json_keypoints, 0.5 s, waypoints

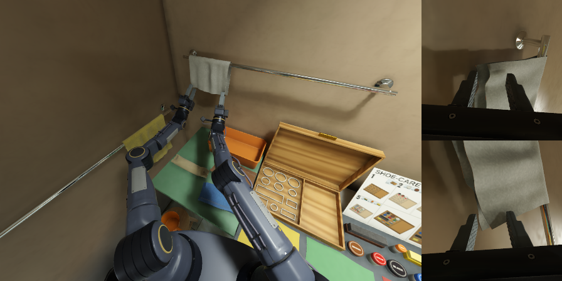R 763 144 356, 79 4 61, -61 -3 79, 40. L 812 338 356, 77 -17 61, -60 13 79, 40. Base. Head 15 45. Camera 53 24 735, 68 18 -71, 26 -97 0
{"right": {"points": [668.6, 139.2, 282.6, 781.8, 144.7, 332.2, 744.8, 143.0, 380.0]}, "left": {"points": [718.8, 358.0, 282.5, 793.8, 341.9, 379.4, 829.6, 334.3, 332.0]}, "base": [0.0, 0.0, 0.000], "head": [0.260, 0.787]}

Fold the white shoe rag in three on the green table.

{"right": {"points": [669.1, 139.0, 295.2, 782.4, 144.6, 344.7, 745.5, 142.8, 392.5]}, "left": {"points": [720.3, 358.1, 295.6, 795.7, 342.0, 392.3, 831.3, 334.5, 344.8]}, "base": [-0.2, 0.0, 0.000], "head": [0.263, 0.786]}
